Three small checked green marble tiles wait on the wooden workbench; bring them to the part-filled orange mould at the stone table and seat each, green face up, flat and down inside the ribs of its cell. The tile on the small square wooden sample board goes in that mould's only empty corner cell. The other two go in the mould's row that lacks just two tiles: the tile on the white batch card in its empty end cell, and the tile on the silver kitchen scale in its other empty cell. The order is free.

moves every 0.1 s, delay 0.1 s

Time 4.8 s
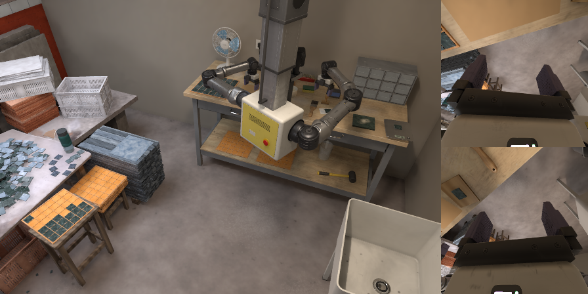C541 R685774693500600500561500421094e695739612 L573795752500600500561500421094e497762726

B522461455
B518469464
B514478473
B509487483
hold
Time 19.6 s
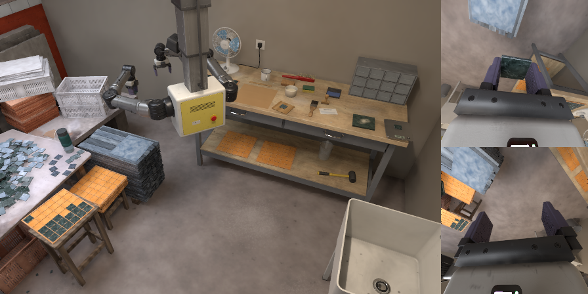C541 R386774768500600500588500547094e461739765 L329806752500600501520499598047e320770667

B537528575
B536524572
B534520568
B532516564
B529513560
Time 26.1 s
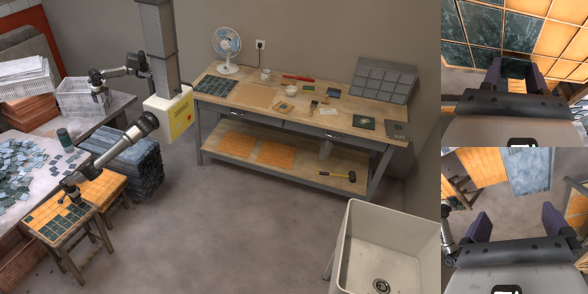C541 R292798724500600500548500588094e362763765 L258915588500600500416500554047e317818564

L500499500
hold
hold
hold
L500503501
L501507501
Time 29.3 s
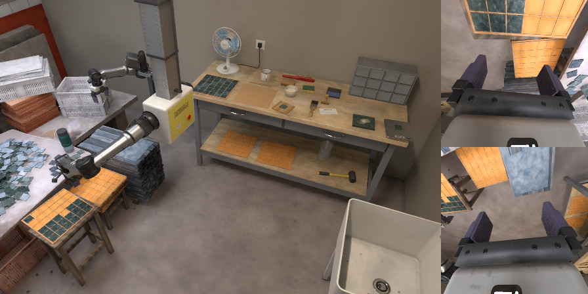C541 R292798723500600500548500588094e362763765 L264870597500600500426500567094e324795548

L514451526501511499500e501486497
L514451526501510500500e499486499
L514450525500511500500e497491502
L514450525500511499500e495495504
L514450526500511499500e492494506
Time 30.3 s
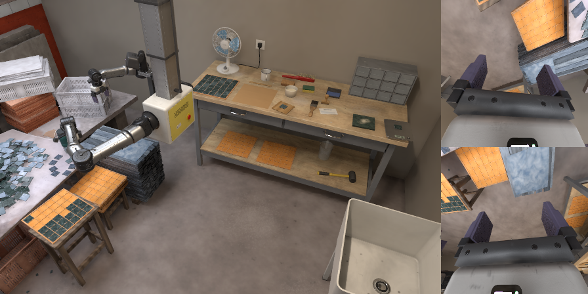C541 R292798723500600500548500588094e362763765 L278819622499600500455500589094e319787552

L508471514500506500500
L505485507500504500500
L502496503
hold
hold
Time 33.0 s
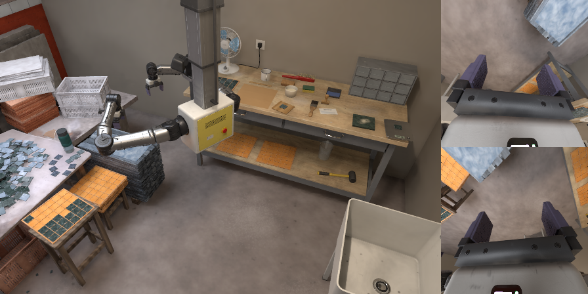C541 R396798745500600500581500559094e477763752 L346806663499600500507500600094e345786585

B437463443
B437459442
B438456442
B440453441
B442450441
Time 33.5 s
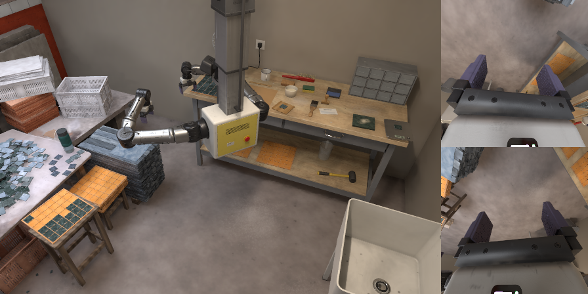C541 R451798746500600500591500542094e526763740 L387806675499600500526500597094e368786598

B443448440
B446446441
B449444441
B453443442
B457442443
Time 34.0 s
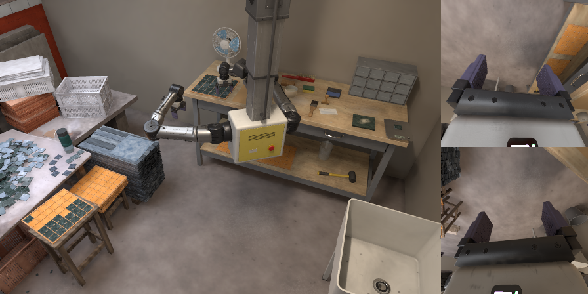C541 R524798742500600500598500519094e600763715 L444806688499600500548500588094e411786618

B460442444
B463443445
B467443447
B472445449
B475447451
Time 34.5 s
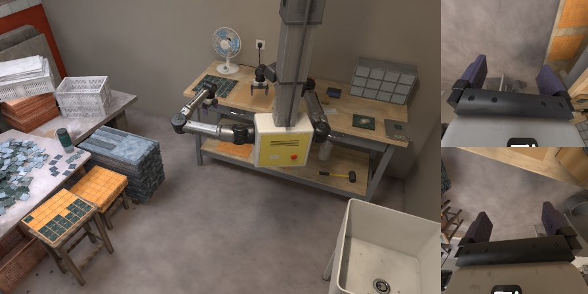C541 R585798732500600500600500499094e654763691 L496807696500600500565500576094e449786634

B478450453
B482452455
B485455458
B487459461
B489462465
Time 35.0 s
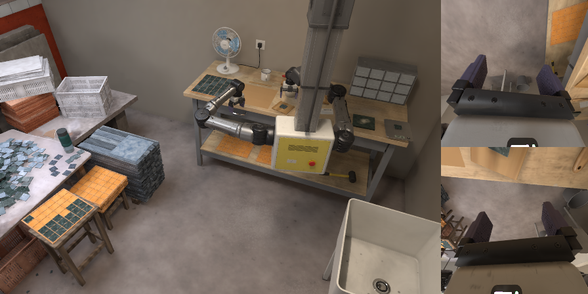C541 R629798723500600500599500485094e688763674 L535806700500600500575500566094e477786644

B491466468
B493469471
B495473473
B496477477
B497481481
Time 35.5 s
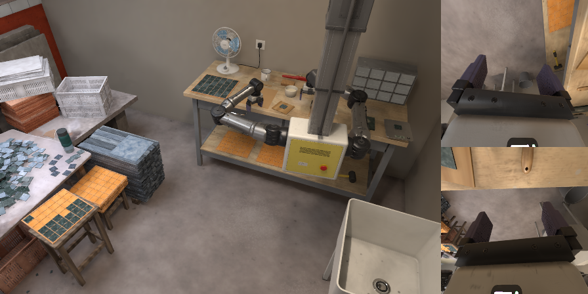C541 R660798714500600500596500474094e715763657 L565806702500600500582500557094e502786653

B498485485
B499489488
B499492492
hold
hold
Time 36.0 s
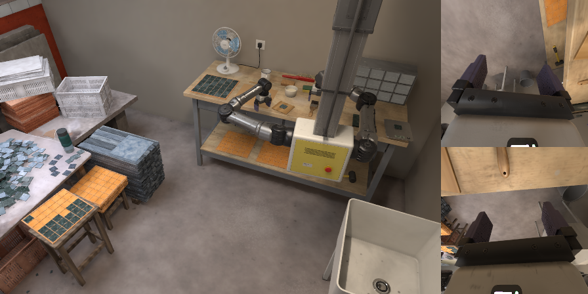C541 R672798710500600500595500469094e726763650 L577806702500600501585500553094e513786657

hold
hold
hold
hold
hold
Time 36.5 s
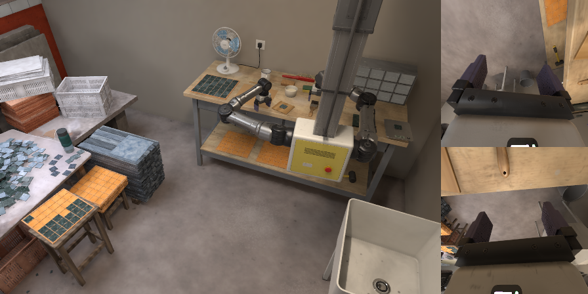C541 R672798710500600500595500469094e726763650 L576806702500600501585500553094e513786656

hold
R513501497500505500500 L505500505500504500500
R528502494500510500500 L510501510500508500500
R544503492500514500500 L517502515500511500500
R551504490500517500500 L520502518500513500500
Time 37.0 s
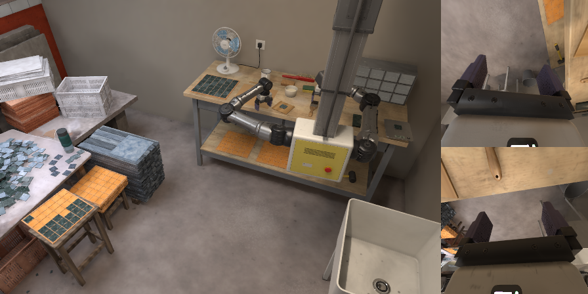C541 R680799708500600500592500461094e731763648 L579807705500600501588500547094e515786659

R554504489500519500500 L520502519500515500500
R554504489500519500500 L519502520500515500500e519497519
R554504489499519500500 L519502520500515500500e519494518
R554505489499519500500 L520501520500515500500e519495517
R554504489500519500500 L520501519500515500500e519495516
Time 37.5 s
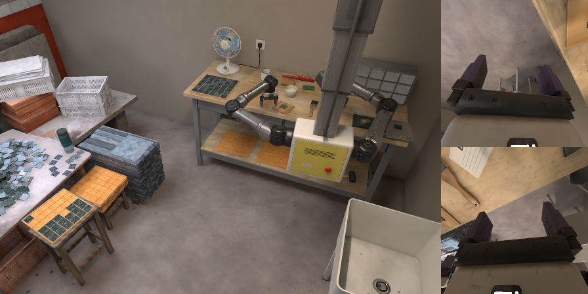C541 R711801701500600500571500429094e756766634 L591808716500600500598500519094e527786671

R555504489500519500500 L520502519500515500500e518492515
R555504489500519500500 L519502519501515500500e520495514
R554504489500518500500 L519501519501515500500e521497515
R554504489500518500500 L520501519500515500500
R554505489500519500500 L520502520500515500500
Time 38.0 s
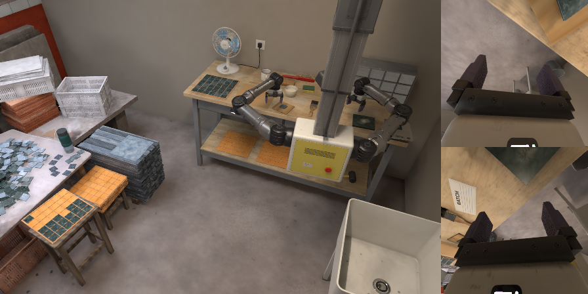C541 R737803696500600500546501411094e768767623 L600808725500600500600500493094e536784677

R554504489500519500500 L519502520500515500500
R554504489500519499500 L519502519500514500500
R554504488500519499500e514500480 L520502519500514500500
R554504488500519500500 L520503520501515500500
R554504489500519500500 L519506519501515500500
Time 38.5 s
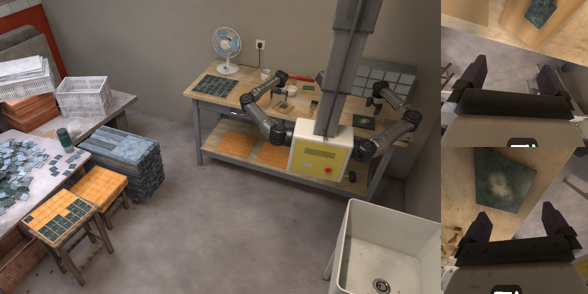C541 R766805689500600500512500401094e778769610 L611809735500600500594500467094e549783684

R554505489500519500500 L519509518500515500500
R554506489500518500500 L518511518500515500500
R553509489500518500500 L517514517500515500500
R552513489500517499500 L515517515500513500500
R550517490500514499500 L512519512501511500500
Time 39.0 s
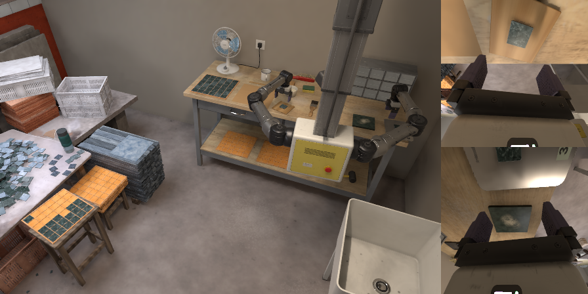C541 R794809683499600500478500403094e782772603 L621815745500600499581500442094e562784688

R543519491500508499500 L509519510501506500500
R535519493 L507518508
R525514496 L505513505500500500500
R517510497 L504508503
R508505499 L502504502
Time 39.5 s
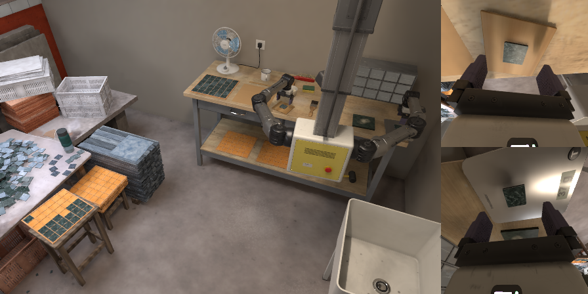C541 R813817679500600500468500405094e782776603 L625824749500600500577500436094e569788690

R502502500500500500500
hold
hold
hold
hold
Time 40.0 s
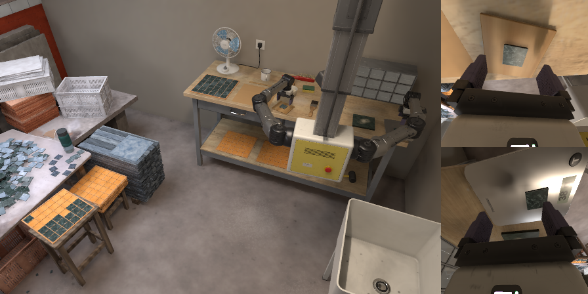C541 R815818679500600500468500405094e782777604 L625825749500600500577500436094e570789690

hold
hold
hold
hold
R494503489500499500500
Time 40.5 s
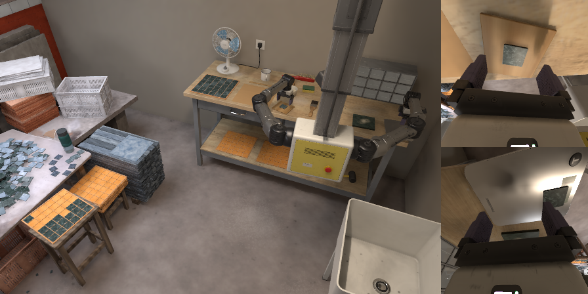C541 R815818679500600500468500405094e782777604 L625824749500600500577500436094e570789690

R488505478500498500500
R486507471500498500500
R485508471500497500500e513499463
R487507477e509499470
R491504484 Le498497499
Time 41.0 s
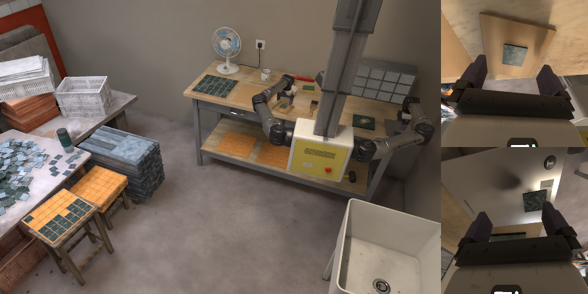C541 R808822666501600500472501404094e789777587 L625825749500600500577500436094e570789690

R495502492500499501500
hold
hold
hold
hold
hold
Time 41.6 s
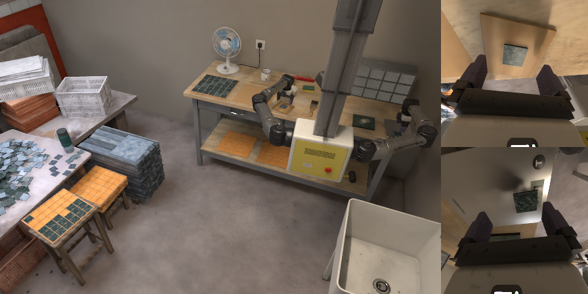C541 R806822664500600500473500404094e789777584 L625825749500600500577500436094e570788690

hold
R497506492499500500467 L499509500500500500467
R493512485 L499517499
R493517484 L498520498
R496518489500501500500 L499518499
R499516496 L500513501
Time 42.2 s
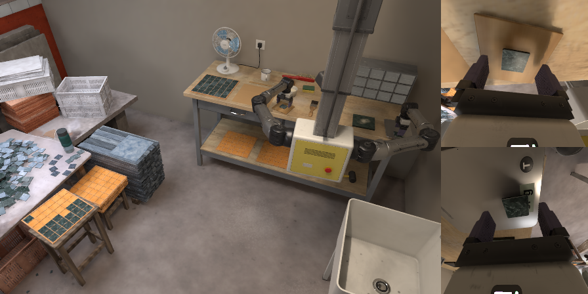C541 R804829659500600499472500404072e791780579 L625832749500600500577500436079e569792690

R500511500 L501508501
R500507501 L500505500
R500505500 L500504499
hold
hold
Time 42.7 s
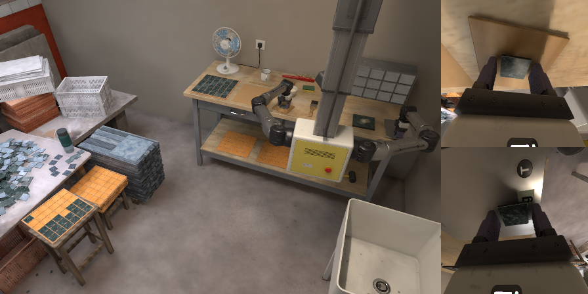C541 R804832659500600500472500404061e791781579 L625835749500600500577500436061e569793690

R500500500
hold
R500500500500500500481 L500500500500501500481
hold
hold
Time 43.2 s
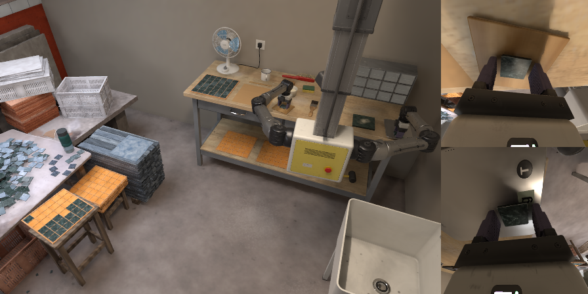C541 R804832659500600500472500404061e791781578 L625835749500600500576500435061e569793690

hold
hold
hold
R499499500 L500499500
R499491500 L500494500500500500494
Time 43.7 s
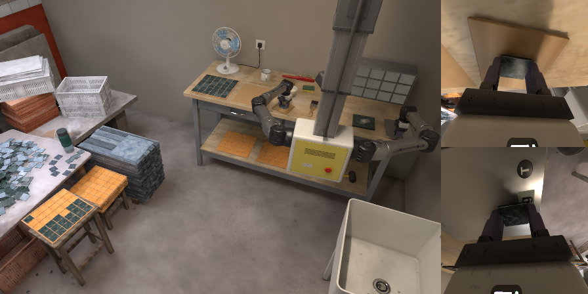C541 R804832659500600500472500404047e791781578 L625835749500600500576500435048e569793690

R500482500500499500494 L500487500
R499472501500495500500 L500481500
R497467501500490500500 L500477500
R491466503500486500500 L499475499
R485469504500484500500 L499475498
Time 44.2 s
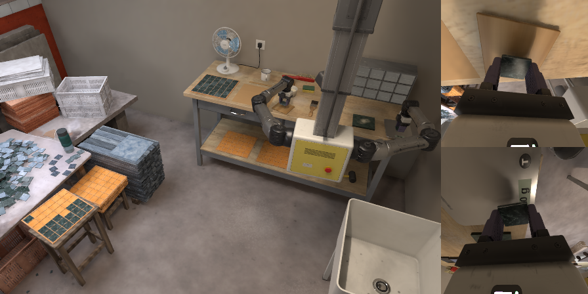C541 R802818659500600500485500401047e791777579 L625825749500600500576500435047e569789690

R478474507500483500500 L498476497
R473480509500482500500 L498476496e496487499
R469487510500482500500 L497477493e493487499
R467491510500482500500 L497478490e492490498
R466494510499483501500 L496481487e488493496
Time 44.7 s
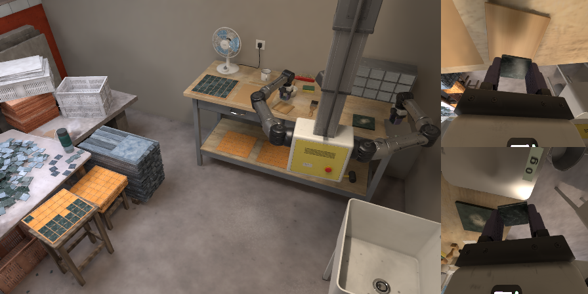C541 R788809664501600500517500402047e789773583 L623812746500600500576500435047e566783689

R467494510499484501500 L495483485
R473495508500486500500 L496487486
R481497506500490500500 L497491489
R490498503500495500500 L498496494
L500499498500500499500
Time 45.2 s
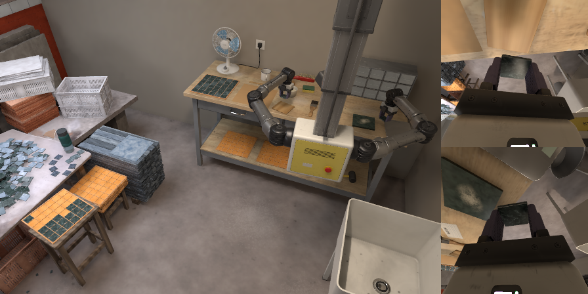C541 R776806668500600500538499407047e788772588 L621806740500600500576500435047e562781688

hold
L500500500
hold
B500503496
B501507490
B502513481
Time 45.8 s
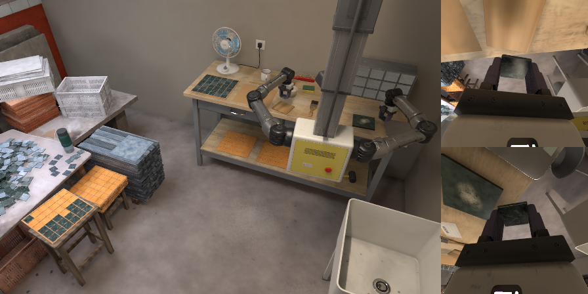C541 R775806667500600500538499407047e788772588 L622806740501600500576500435047e561781688

B502519474
B501525466
B501530459
B501535452
B500541446
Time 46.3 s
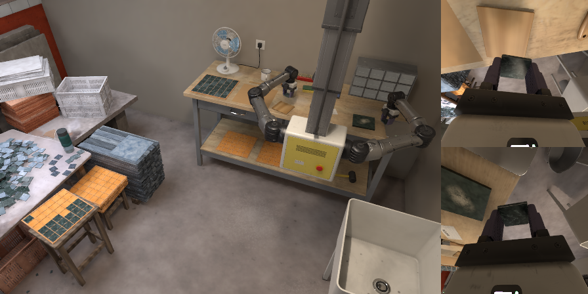C541 R775806655500600500526499403047e775772572 L631806745501600500568500426047e565781704

B498547440
B496552435
B493556430
B489561425
B484564422
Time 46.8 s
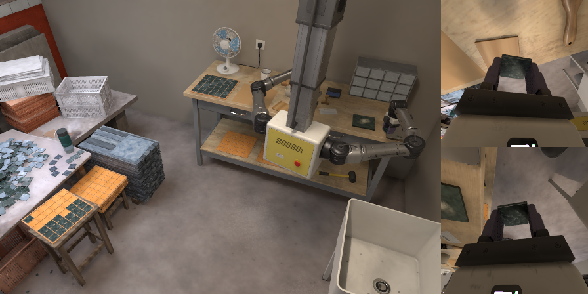C541 R765806629500600500503500400047e744772547 L646806751501600500549500413047e572781727

B480566419
B476567417
B471567415
B466566415
B462564414
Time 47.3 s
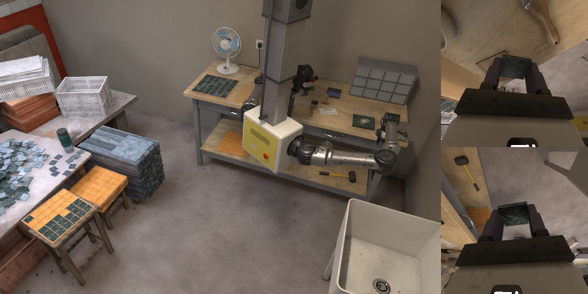C541 R739806597500600500475500403047e702772526 L658806747500600500523500403047e579781741

B458560415
B456556416
B454552418
B453546421
B454540425
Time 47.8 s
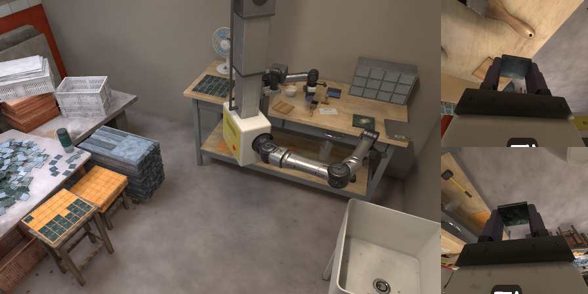C541 R695806561500600500447500415047e638772505 L664806728500600500492500400047e587781747

B456535428
B458530433
B460525438
B464520445
B468516451
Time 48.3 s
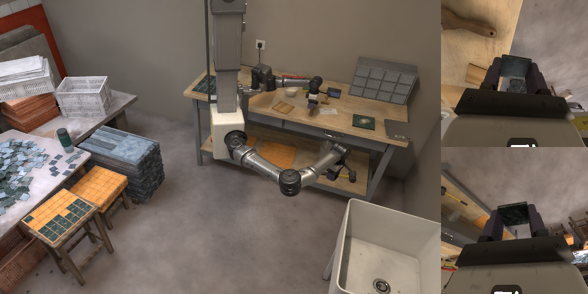C541 R649806534500600500427500432047e579772494 L662806704500600500467500406047e592781742

B473512457
B478509464
B482507472
B487504479
B492502487
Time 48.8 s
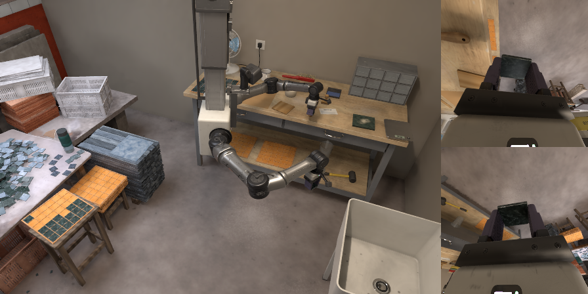C541 R620806521500600500418500443047e545772492 L657806686500600500453500412047e595781734

B496501494
B497501496
B493502490
B487504481
B481506473
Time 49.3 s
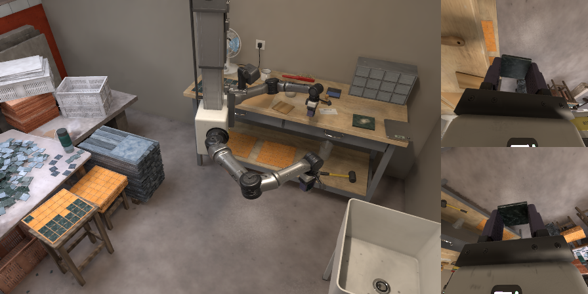C541 R613806518500600500416500446047e537772491 L657806682500600499450500413047e595781732

B476507465
B470507458
B464507451
B458508445
B453507439
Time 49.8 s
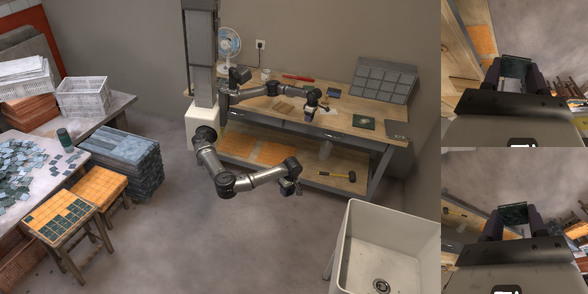C541 R579806507500600499408500460047e493772493 L647806662500600499437500422047e594781720

B447505434
B442503429
B438500424
B434497421
B431493419
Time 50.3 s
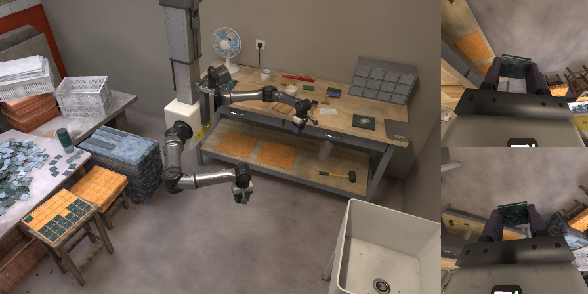C541 R513806497500600500401500485047e425772506 L619806630500600499419500441047e581781699

B430488417
B429483415
B430479414
B432475415
B435471416
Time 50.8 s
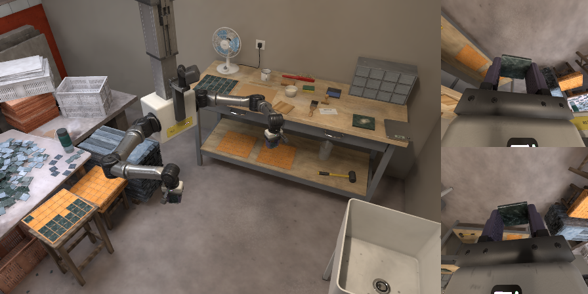C541 R427806501500600500401500516047e345772536 L569806595500600500405499469047e553781670

B438467417
B443465420
B448464423
B454465427
B460465432
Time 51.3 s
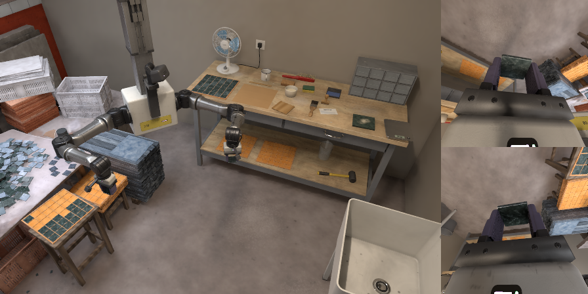C541 R345806519499600500410500544047e277772575 L507806567500600500400500498047e516781643

B466466437
B471469443
B476472449
B481475456
B485479462
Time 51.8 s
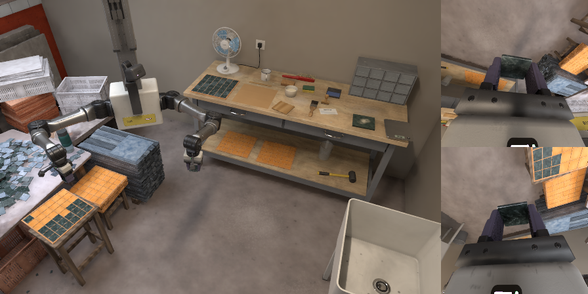C541 R293806539499600500421500561047e243772601 L463807554500600500402500518047e490781628

B489483470
B492487478
B495492486
hold
hold
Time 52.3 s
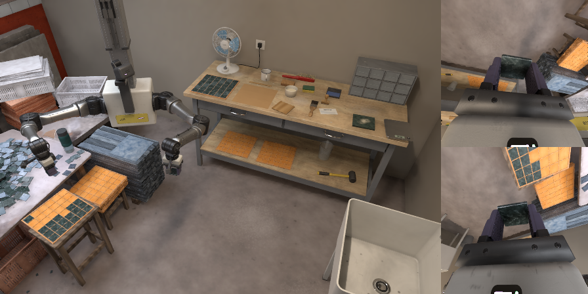C541 R269806551499600500428499569047e225772618 L438807548500600500404500528047e473781619

hold
hold
hold
R495513503500499500500
R492528505500498500500
